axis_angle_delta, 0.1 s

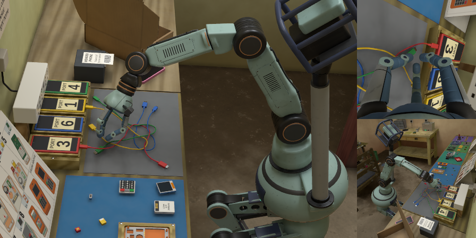R 620 111 61, 40 42 -81, 91 -30 29, 16, tips 0 -16 146, 14 8 146, -14 8 146. Base. Camera 556 1529 1227, -9 -79 -61, -99 5 9

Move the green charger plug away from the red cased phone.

position: -0.2 -0.2 -0.4; rotation: -0.19 0.03 0.98 2.5; gripper: 1.7; thumb: 0.0 0.0 0.1; index: 0.0 0.0 0.0; middle: 0.0 0.0 0.0
base: 0.0 0.0 0.0
